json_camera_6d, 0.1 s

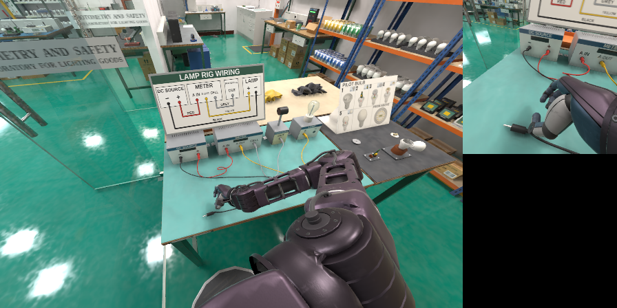R -66 189 617, -51 69 51, -19 -67 72, 12, tips 14 22 91, 14 57 91, 5 36 63, -8 34 55, -18 32 51. Base. Camera 1438, 0 -68 -74
{"arm": {"position": [-0.066, 0.189, 0.617], "rotation": [-0.839, -0.270, -0.473, -0.190, -0.669, 0.719], "gripper": 0.012, "thumb": [0.014, 0.022, 0.091], "index": [0.014, 0.057, 0.091], "middle": [0.005, 0.036, 0.063], "ring": [-0.008, 0.034, 0.055], "little": [-0.018, 0.032, 0.051]}, "base": [0.000, 0.000, 0.000]}

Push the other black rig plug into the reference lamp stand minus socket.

{"arm": {"position": [-0.054, 0.206, 0.616], "rotation": [-0.806, -0.175, -0.566, -0.309, -0.691, 0.654], "gripper": 0.013, "thumb": [0.014, 0.022, 0.091], "index": [0.014, 0.057, 0.091], "middle": [0.005, 0.036, 0.063], "ring": [-0.008, 0.034, 0.054], "little": [-0.018, 0.032, 0.050]}, "base": [0.000, 0.000, 0.000]}
